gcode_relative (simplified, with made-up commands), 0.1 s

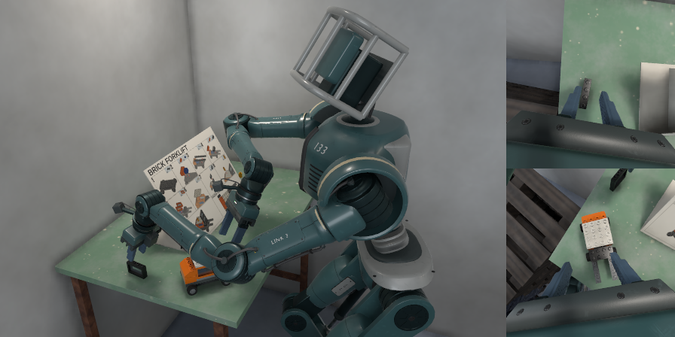R 358 30 142, 41 19 -89, 41 -91 0, 72. L 630 6 74, 37 -20 -91, -49 -87 -1, 34. Base. Camera 225 983 802, 6 -90 -43, -100 -5 -3

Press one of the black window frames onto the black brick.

G4 P0
